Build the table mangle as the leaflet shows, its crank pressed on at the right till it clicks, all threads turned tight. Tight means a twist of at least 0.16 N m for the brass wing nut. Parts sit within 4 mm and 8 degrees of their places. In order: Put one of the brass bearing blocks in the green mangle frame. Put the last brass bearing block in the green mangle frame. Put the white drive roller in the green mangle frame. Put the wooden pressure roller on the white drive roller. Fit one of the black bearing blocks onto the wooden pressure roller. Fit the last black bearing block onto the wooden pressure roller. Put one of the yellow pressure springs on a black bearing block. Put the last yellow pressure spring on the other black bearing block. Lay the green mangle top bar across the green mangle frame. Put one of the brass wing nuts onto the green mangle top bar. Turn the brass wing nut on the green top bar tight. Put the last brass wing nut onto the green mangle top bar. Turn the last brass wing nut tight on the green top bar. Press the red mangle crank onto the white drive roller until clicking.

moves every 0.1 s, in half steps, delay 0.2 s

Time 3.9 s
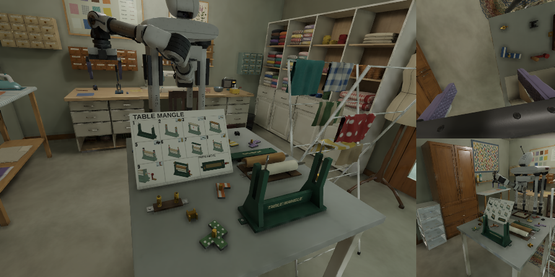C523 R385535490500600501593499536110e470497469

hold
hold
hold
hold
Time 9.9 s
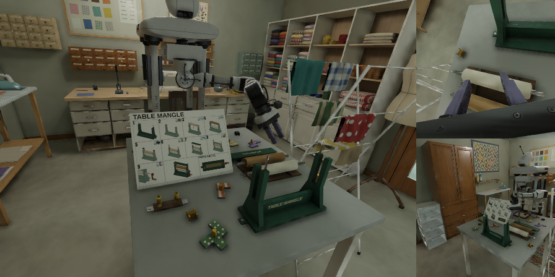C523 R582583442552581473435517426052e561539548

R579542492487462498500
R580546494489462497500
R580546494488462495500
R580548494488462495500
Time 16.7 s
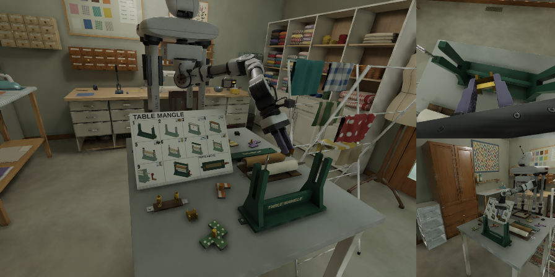C523 R568572396540577451425497434030e550509513

R424458436495530494500
R434466442495528494500
R446474452495524496500
R462480466496518497500
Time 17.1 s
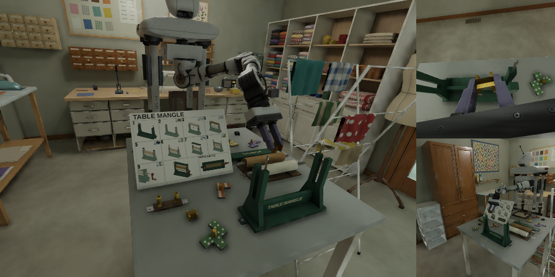C523 R552563382531574440412499453030e546508505

R472486476497512499500
R486492487
hold
hold
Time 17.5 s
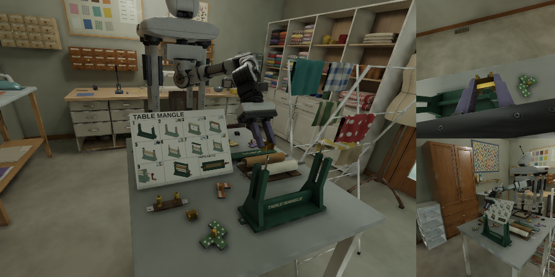C523 R545559376525572435407500463030e545509502

hold
hold
R501518502499500498500
R501536502500502496500
R500548500
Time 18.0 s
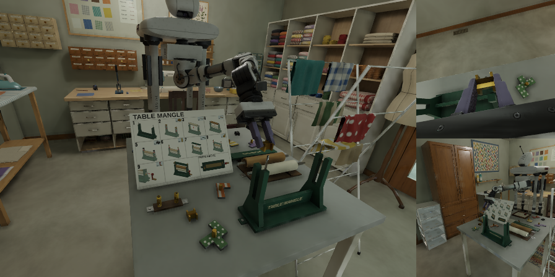C523 R544559375525572435407499464030e544509502

R499548498499500498500
R500544500
R500534500
R500524500
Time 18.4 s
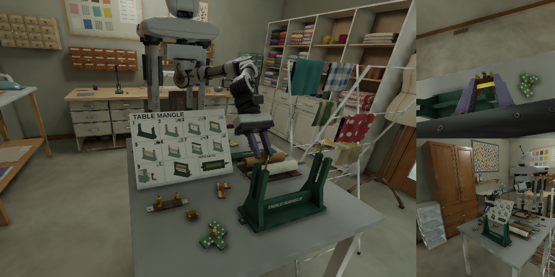C523 R544569375526571435407501464030e545513501

R500522500
R500522500
R500522500
R500526500
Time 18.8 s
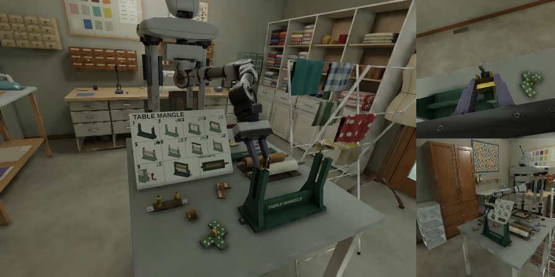C523 R544574375526571435407501464030e546516501

R500536500
R500548500
R500558500e500526491
R500564500e500530491
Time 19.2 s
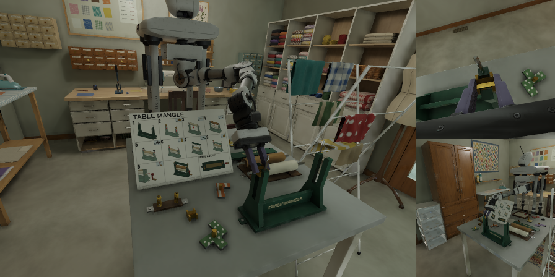C523 R544582375526571435407501464030e546520500

R501564502e501534493
R501560502e501532497
R503552501
R500538500
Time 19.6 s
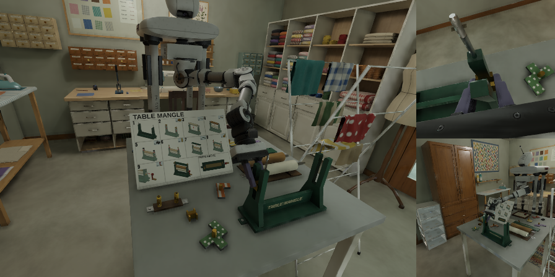C523 R544595375526571435407501464030e546527498

R500524500
R500516500
R500512500
R500506500
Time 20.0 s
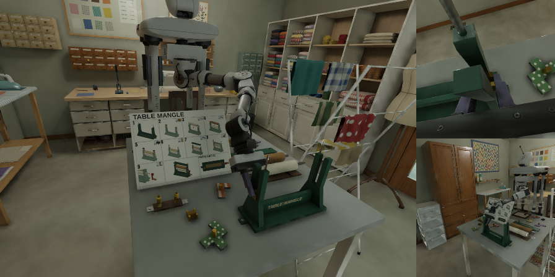C523 R544602375526571435407501464030e546531497

hold
hold
R500500500500500500523
hold
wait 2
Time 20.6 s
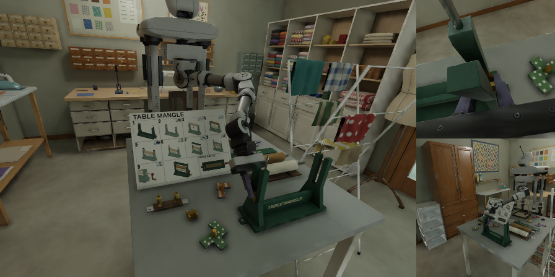C523 R544602375526571435407501464030e546531497

hold
hold
R498494505
R495480512
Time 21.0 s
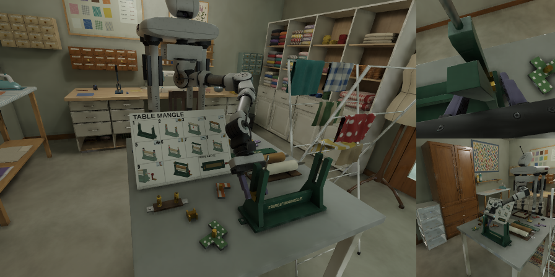C523 R544602375526571435407501464053e546531497

R492466520
R491454525
R487446532
R485438537
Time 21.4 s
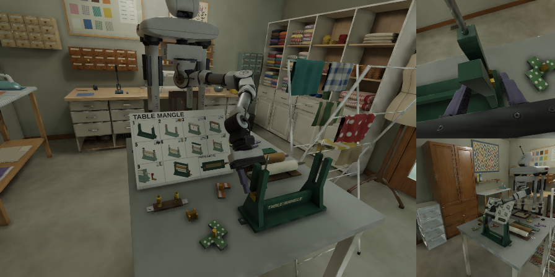C523 R543598378526571435407501464053e547529499

R482432543504504500500e510440536
R476426549513510502500e503426537
R468424555520514503500
R460424561526518502500
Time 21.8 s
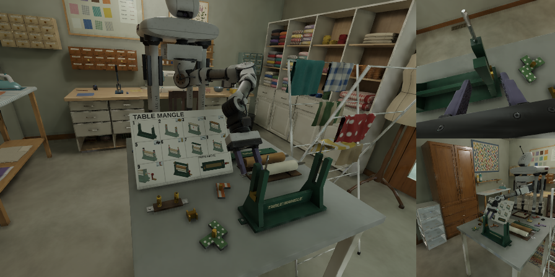C523 R539583388524573436406502467053e550515508

R453426565528518501500e502460535
R446430569529520503500e509488529
R442438571529518503500e509500522
R439442574530518500500e505498513
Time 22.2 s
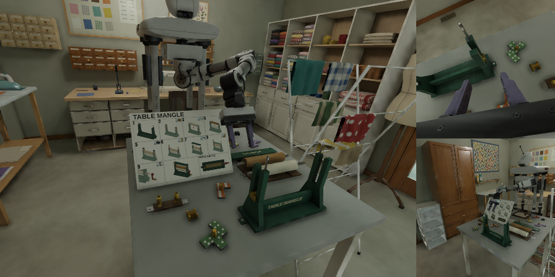C523 R530567401516584448402506479053e550506516

R434448577531518499500e501496506
R433454580530520498500e496484505
R432460581530520498500e496494497
R428464583529520496500e495492494
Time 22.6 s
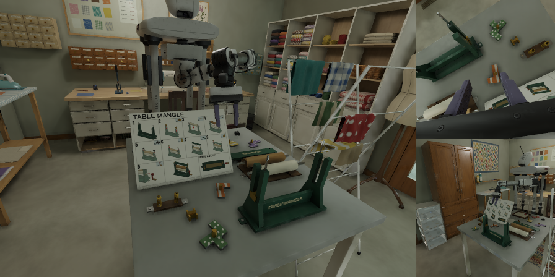C523 R519557414511592462401509492053e551505518

R427472585529520496500e490482494
R428478587529520494500e491488487
R429486589528520492500e493504479
R429492589527520491500e491498478
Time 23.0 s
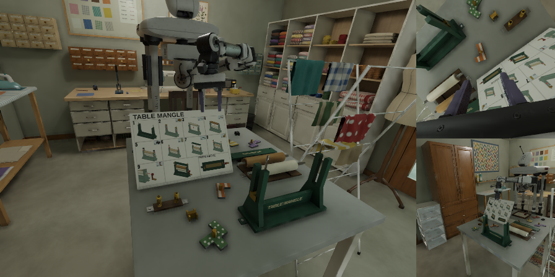C523 R503550434511598482401513510053e549502518

R431500588527522491500
R431506588526522489500
R431516588525524487500
R432526585525524487500
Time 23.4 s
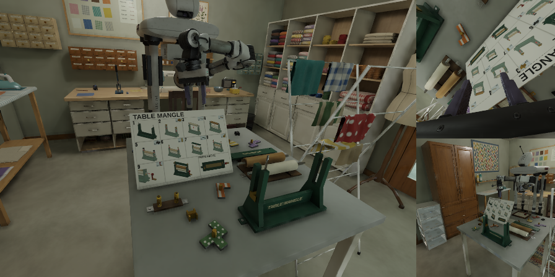C523 R490549450515599495404516525053e548501515

R434536582526524484500
R437544578525526483500
R441554573523526484500
R445564567520526483500
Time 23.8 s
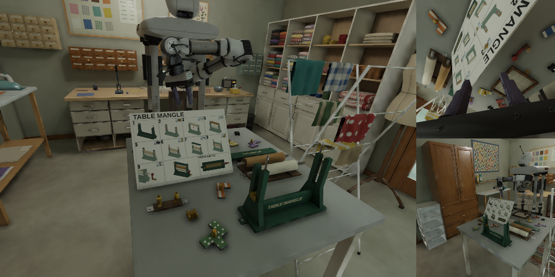C523 R475556469528595509414521546053e540495504

R447572559520526483500
R448578552518526482500e423522405
R452584543516524483500
R455588535516524483500
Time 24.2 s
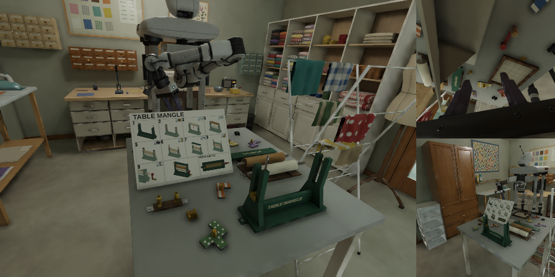C523 R465570482543589516427524564053e526496487

R458590528516522483500
R462590522512522485500e399550427
R468584517510520486500e406550441
R474572511508516489500e423548457
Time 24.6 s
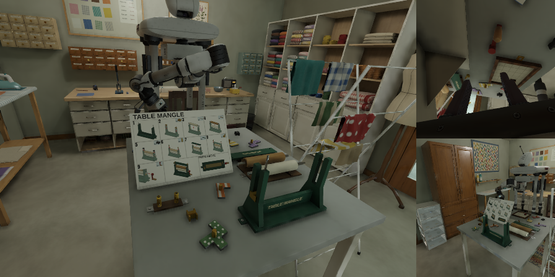C523 R457587488556581517440525576053e511504473

R483550507505510493500
R492524502
hold
hold
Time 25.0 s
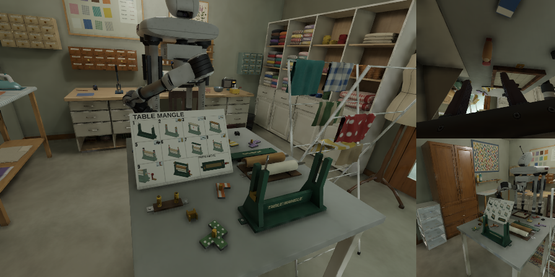C523 R453600490564576515451525583053e494514463

hold
B499499501
B497497503
B495494506
B492490509
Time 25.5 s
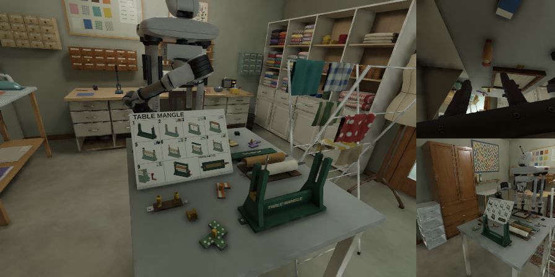C523 R453600490563576515450525583053e494514463

B489486512
B485482515
B483479518
B481476521
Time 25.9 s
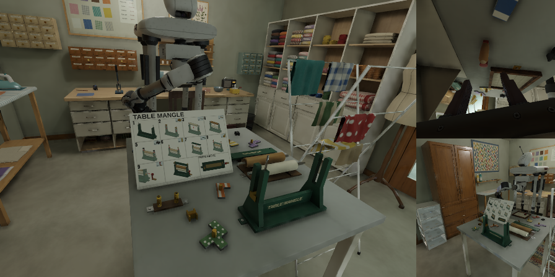C523 R450600492563576517448525582053e492514467

B479473524
B476470526
B474467529
B472464531
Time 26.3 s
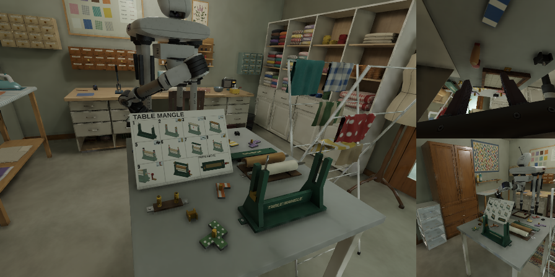C523 R445600496561576521443525578053e488514474

B470462533
B469460535
B467458537
B466455538
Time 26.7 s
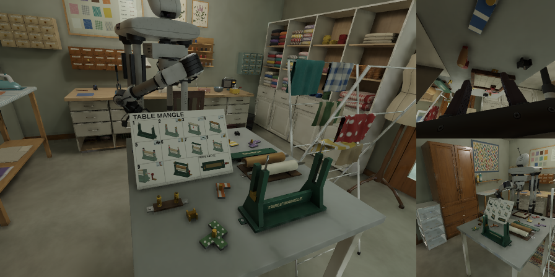C523 R436600502559576526436525573053e481514483

B465454539
B464453540
B464452541
B463452542
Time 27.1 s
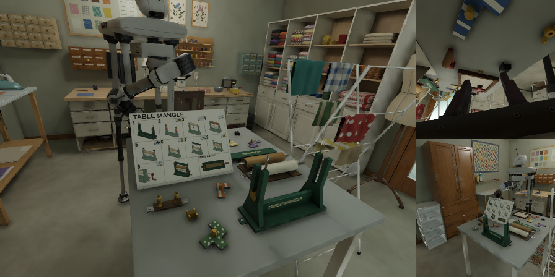C523 R425600507556576532428525565053e471514494

B463451542
B463451542
B463451542
B463452542
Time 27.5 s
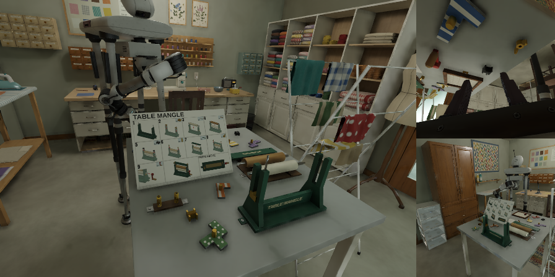C523 R414600511552576538422525557053e463514501

B464453541
B465454540
B466455539
B466457537
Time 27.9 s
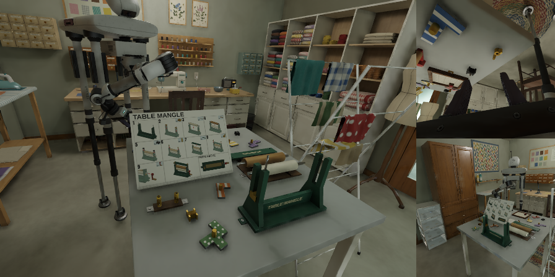C523 R400600514547576545415525546053e447514512

B468459536
B470461534
B472463532
B473466529
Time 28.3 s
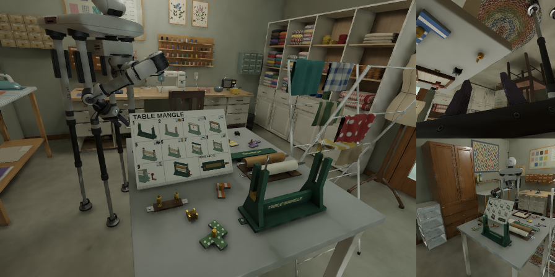C523 R388600515542576550410525537053e436514518

B475469527
B477472525
B480474523
B482478520
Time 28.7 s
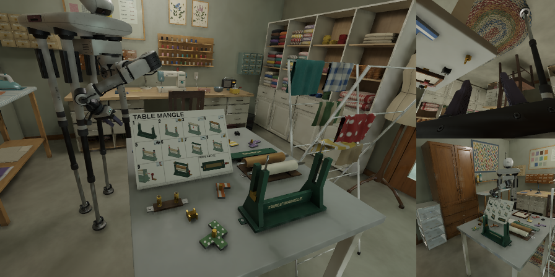C523 R379600515537576553408525529053e427514522

B485481516
B488485513
B491488510
B493492508
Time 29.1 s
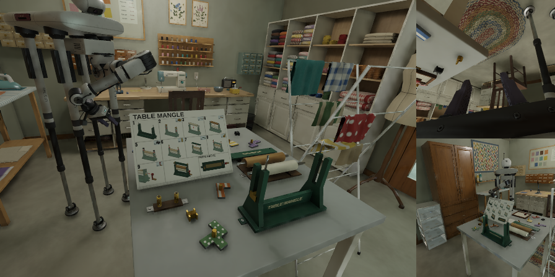C523 R373600514535576555406525525053e422514524

B496495504
hold
B501499501
B502497502
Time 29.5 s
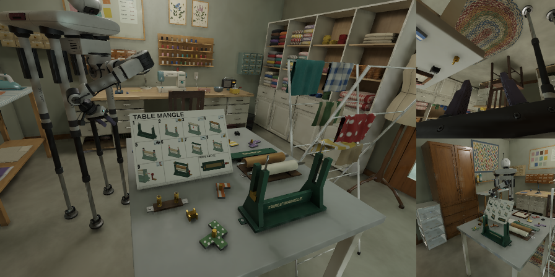C523 R371600514533576556406525522053e419514524

B502494503
B502492503
B503490504
B505488505
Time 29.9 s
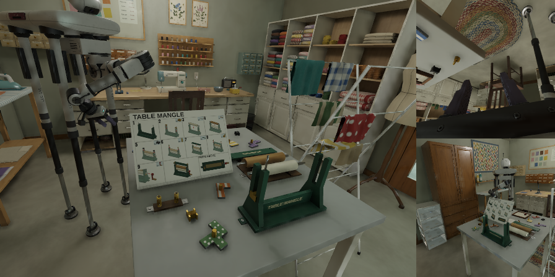C523 R371600513533576556406525522053e419514523

B506486506
B506485506
B507483507
B508481508
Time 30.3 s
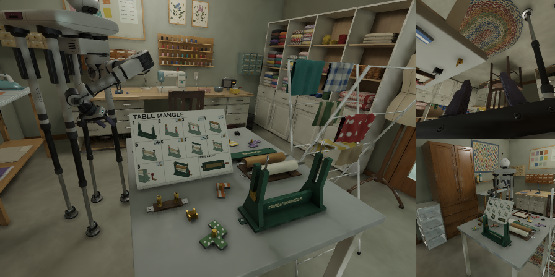C523 R372600509532576556405525521053e420514520

B509478510
B509477510
B510475511
B511474511
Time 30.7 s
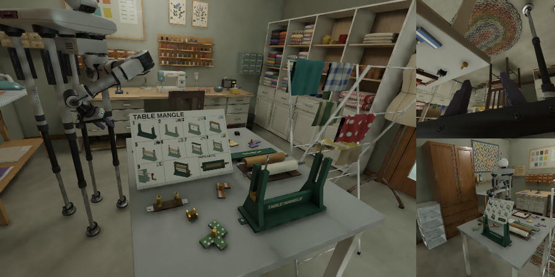C523 R374600502531576557405525518053e422514513

B511472512
B512470513
B513468514
B514467514
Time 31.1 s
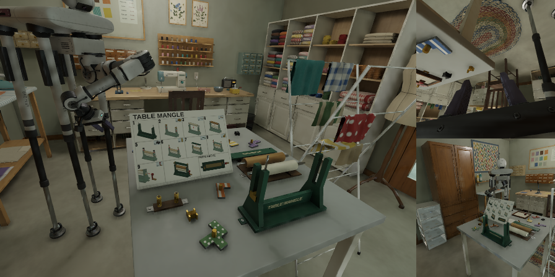C523 R377600493529576558404525515053e425514506

B514466514
B514464515
B515463516
B516462517
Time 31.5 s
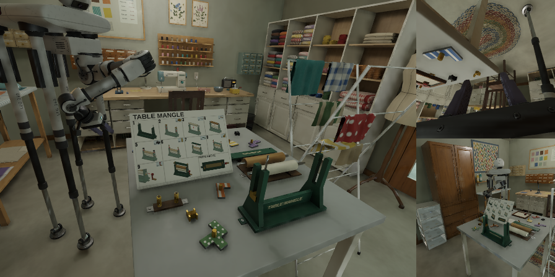C523 R380600483527576559404525511053e427514499

B517460517
B517459518
B517458518
B518457519
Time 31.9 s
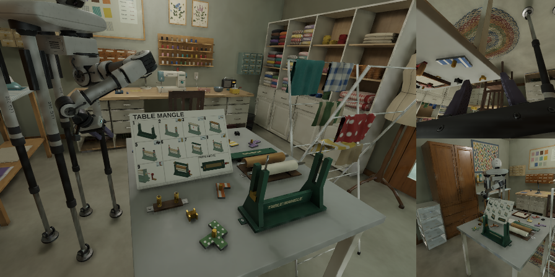C523 R386600469524576560403525506053e433514486

B518456519
B519456519
B519455519
B519454520
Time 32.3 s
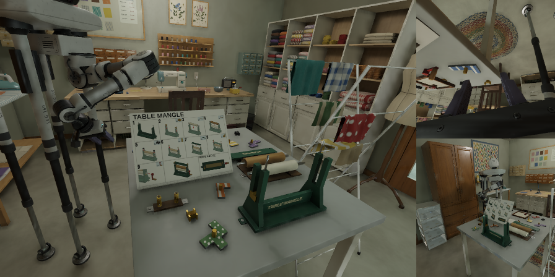C523 R393600455520576562403525501053e438514474

B519453521
B520452521
B520452521
B520452521
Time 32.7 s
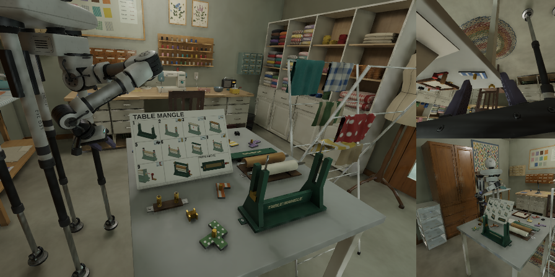C523 R400600441517576563403525495053e445514463

B520452521
B520451521
B520451521
B520451521
